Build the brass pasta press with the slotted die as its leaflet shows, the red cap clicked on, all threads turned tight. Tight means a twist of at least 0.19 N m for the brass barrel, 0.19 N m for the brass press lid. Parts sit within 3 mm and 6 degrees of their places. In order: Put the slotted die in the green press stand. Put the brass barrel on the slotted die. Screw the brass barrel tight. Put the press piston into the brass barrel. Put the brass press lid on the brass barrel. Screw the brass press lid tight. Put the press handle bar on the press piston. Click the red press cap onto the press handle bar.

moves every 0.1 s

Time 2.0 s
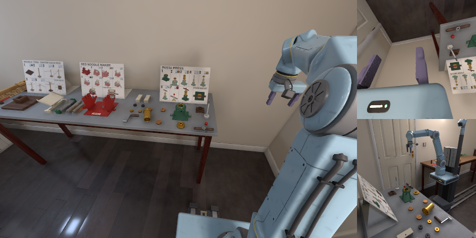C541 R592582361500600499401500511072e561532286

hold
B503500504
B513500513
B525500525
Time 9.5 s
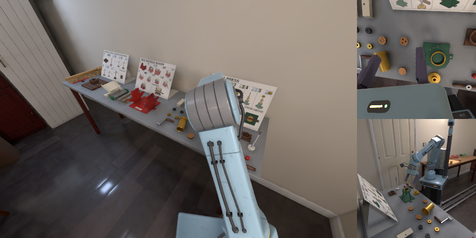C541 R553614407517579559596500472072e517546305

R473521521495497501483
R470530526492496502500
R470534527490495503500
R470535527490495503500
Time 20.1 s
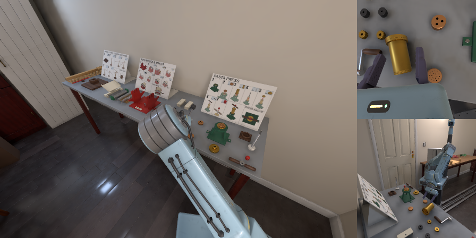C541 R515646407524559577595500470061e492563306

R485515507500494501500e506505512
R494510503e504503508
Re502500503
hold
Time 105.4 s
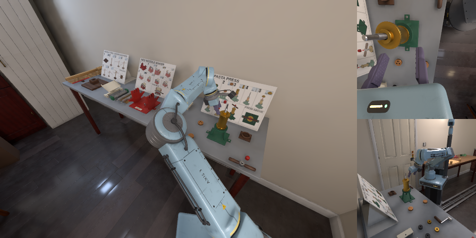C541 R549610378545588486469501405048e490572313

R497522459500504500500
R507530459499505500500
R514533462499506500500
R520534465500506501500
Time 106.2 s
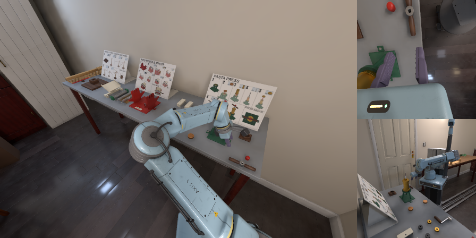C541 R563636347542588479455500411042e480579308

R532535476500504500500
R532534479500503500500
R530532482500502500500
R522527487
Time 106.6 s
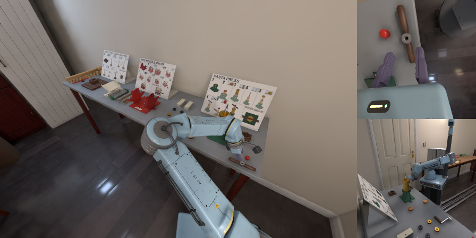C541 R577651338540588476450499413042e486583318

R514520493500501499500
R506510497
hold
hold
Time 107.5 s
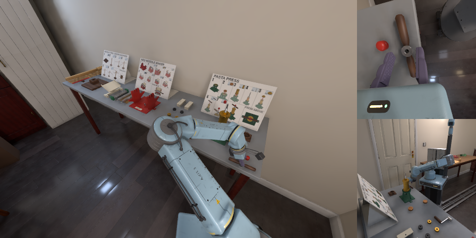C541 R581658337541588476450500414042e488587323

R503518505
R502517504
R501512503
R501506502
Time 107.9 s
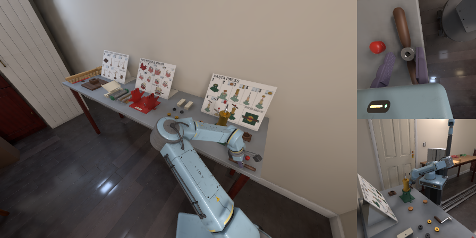C541 R582664338541588476450500414042e490590326

hold
hold
R500500500501499500472
hold
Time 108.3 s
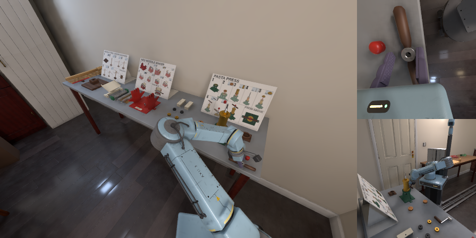C541 R582665339541588477450500413042e490590326

R500500500500500501500
Re499503501
hold
hold
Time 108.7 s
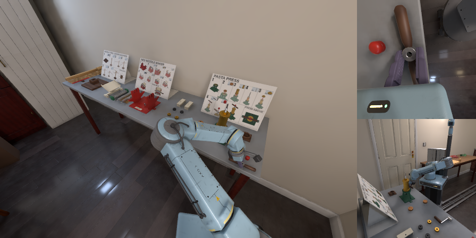C541 R582665339540589477450500413022e490591326

hold
hold
R500490500
R500478501
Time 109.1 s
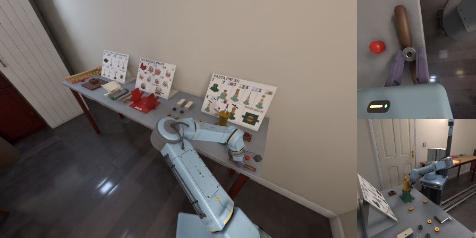C541 R582664339540589477450500413022e490590326

R498466505
R496457511
R494452517
R492452522
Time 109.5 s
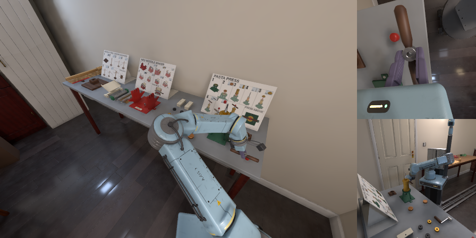C541 R580646343540589477450500413022e489582321

R491453525499501499500
R491454526
R490454528500501500500
R490455528
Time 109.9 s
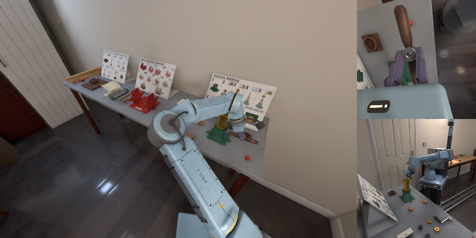C541 R576626355541588476449500414022e491575317

R489457530
R489459532500501500500
R488460535
R487462537
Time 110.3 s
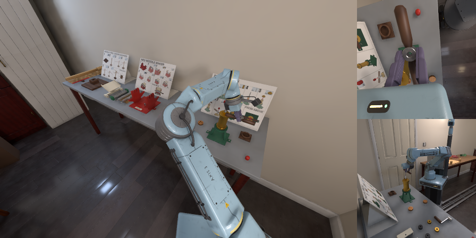C541 R571607368540588476448500414022e498569319

R486467539
R485473540500501501500
R485484541
R486494541500500500500
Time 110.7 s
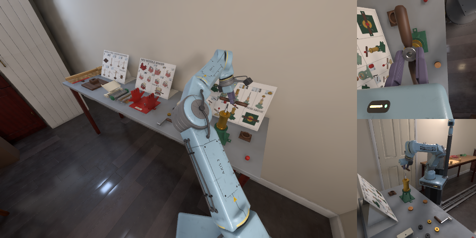C541 R564595385540588476448500415022e511568326

R487504536
R491511526
R495512514
R498507506
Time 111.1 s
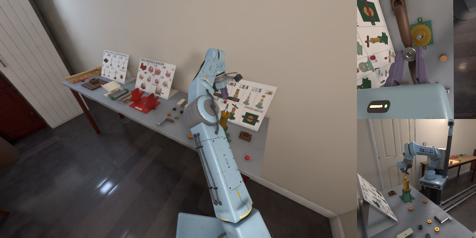C541 R560598397540588475448500415022e519573333

hold
hold
hold
R501501495
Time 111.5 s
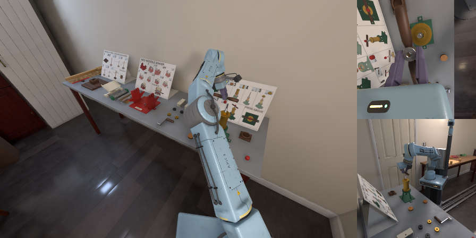C541 R560599397540588476448500415022e519573333

R503502490
R505503485
R506505483
R504506487
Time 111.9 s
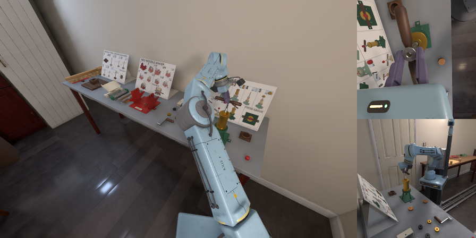C541 R562600391540588476448500415022e513572330

R502507494
R501510499
R500511500
R500512500
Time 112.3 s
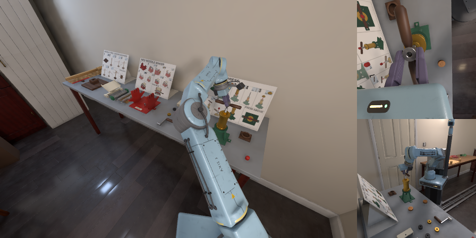C541 R562605390540588476448500415022e510573329

R500512500
R500509500
R499505500
hold
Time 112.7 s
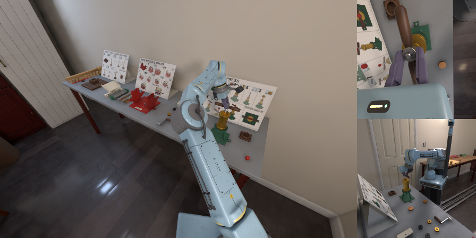C541 R562608390540588476448500415022e508575329

hold
hold
R500501500500500500515
hold
hold
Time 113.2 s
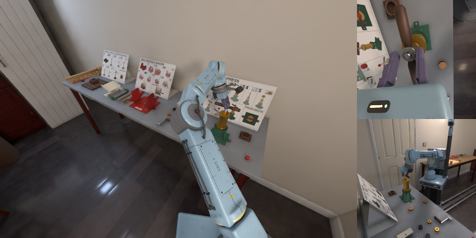C541 R562608390540588476448500415037e508575329

hold
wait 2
R498500497
R496498494
R495491496
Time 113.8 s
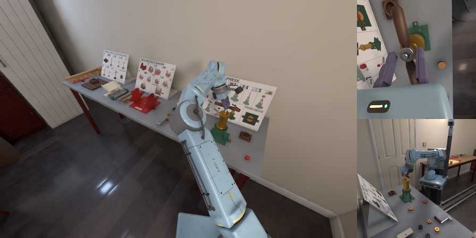C541 R561608389540588476448500415037e507575328

R496482500
R496472500
R496467495
R501474482500498500500
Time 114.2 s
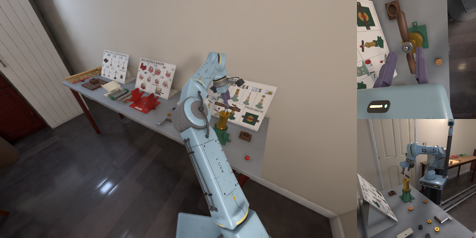C541 R559597388540588476448500415037e510569326

R508487470500496501500
R514503461500495501500
R520515458500494500500
R522523459500492500500
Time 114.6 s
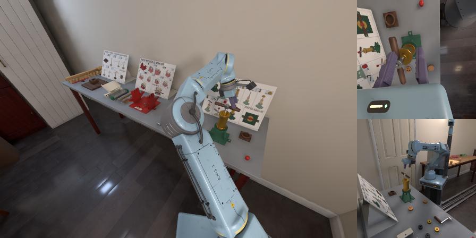C541 R565597372541589479454500411037e501564316

R523527463500491500500e479503486
R525532467500491500500e484505491
R525535470500490500500
R526538473500490500500
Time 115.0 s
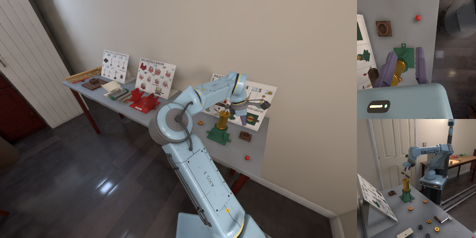C541 R576610358543589485467500406037e494565311

R525540476500491500500
R524543481500491500500
R523544484500491500500
R521546487500492500500
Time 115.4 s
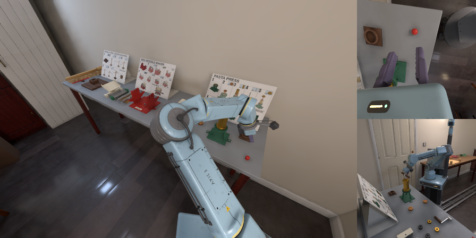C541 R587629349544589491480499402037e496566314

R518547490501493500500
R515547494501494499500
R511545497500496499500
R506539499500498500500
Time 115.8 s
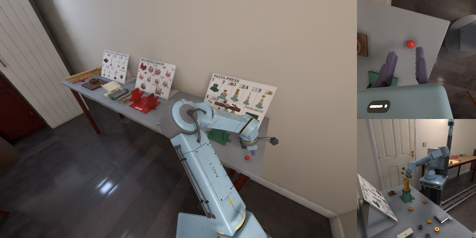C541 R594649346545589494488500401037e502570322

R503528499
R500514500
R499505500
hold
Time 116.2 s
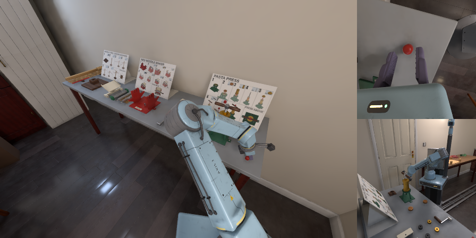C541 R594657345545589495489500401037e504572325

R500500500
R500500501
R501505503
R501510504
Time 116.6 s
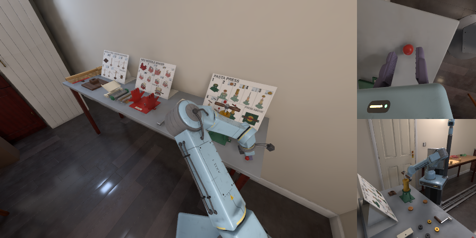C541 R594658346545589495489500401037e504573325

R501516505
R500518505
R501515505
R500509503
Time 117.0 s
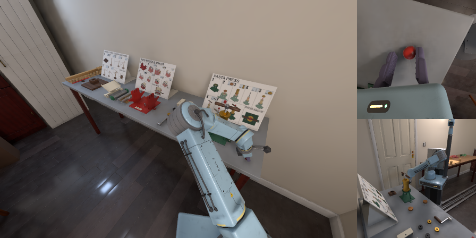C541 R595665348545589495489500401037e506576329

R500504501
R500501500
hold
R500500500500500500474
hold
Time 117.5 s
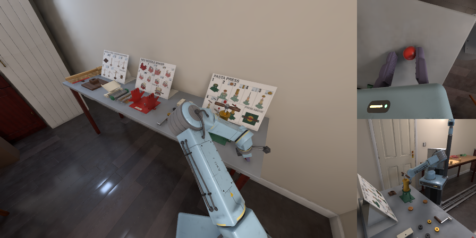C541 R595665348545589495489500401037e506577330

R500500501
hold
hold
hold
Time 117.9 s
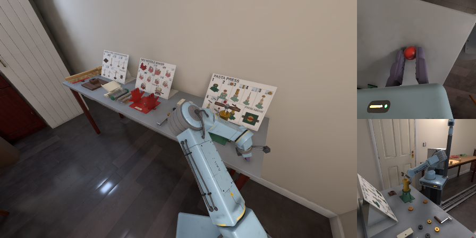C541 R595665348545589495489500401021e506577330

hold
hold
R500491500
R498481500
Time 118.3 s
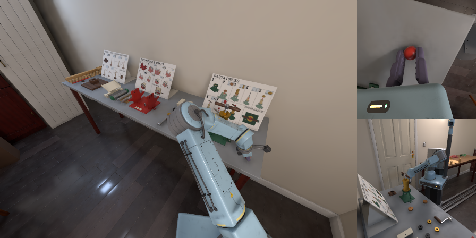C541 R595662348545589495489500401020e506576329

R490469503500499500500
R482462507
R475458510500498500500
R472457513500498500500
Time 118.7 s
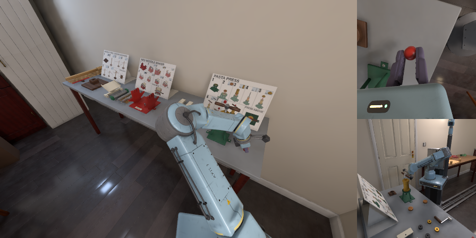C541 R586646352545589497491500400020e498571320

R470457515500497500500
R471459517499497500500
R472459518499497500500
R473459520500496500500
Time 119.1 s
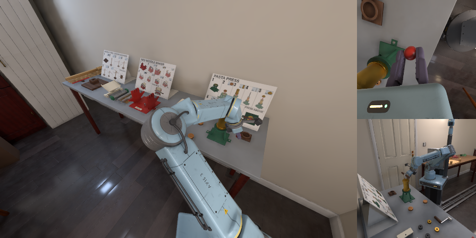C541 R573628359545589498496500400020e490567309

R474459522500496500500
R476459524500496500500
R479460526500496500500
R482459529500496500500
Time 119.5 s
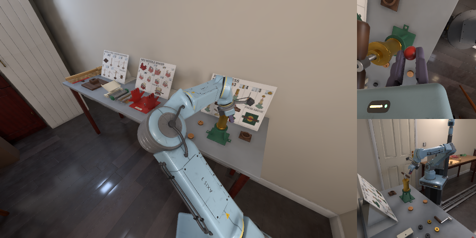C541 R563610369545589502502500400020e490563305

R486461533500497500500
R490464536500498500500
R495474539500498500500
R497486540
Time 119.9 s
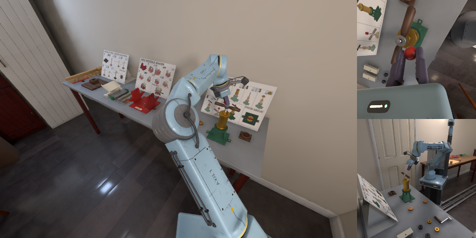C541 R559596385546589503506500400020e498562311

R497500532500499501500
R496509521
R497508510
R498504504
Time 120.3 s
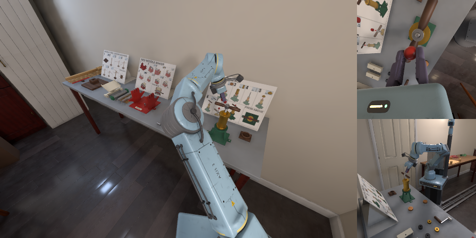C541 R557598393545589503506500400020e502566318

hold
hold
R505501497
R510502494
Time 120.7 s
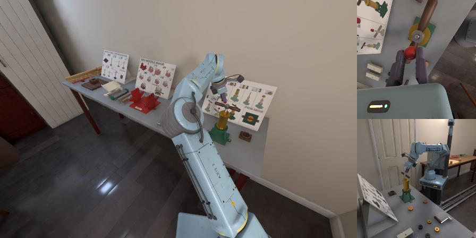C541 R559599392545589503507500400020e502566318

R515503492
R516505492
R511506494
R505506498
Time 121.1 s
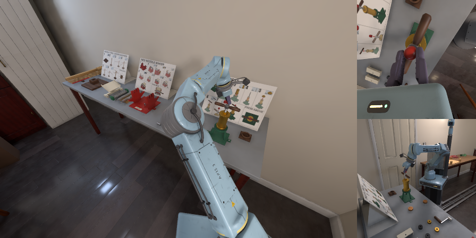C541 R564601390545589503506500400020e502565318

R501507500500500499500
R500508500
R500509500
R500511500
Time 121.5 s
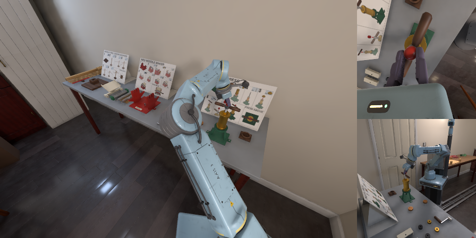C541 R564604390546589503506500400020e501566318

R500508500
R500509501
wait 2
R500507500
R500504500
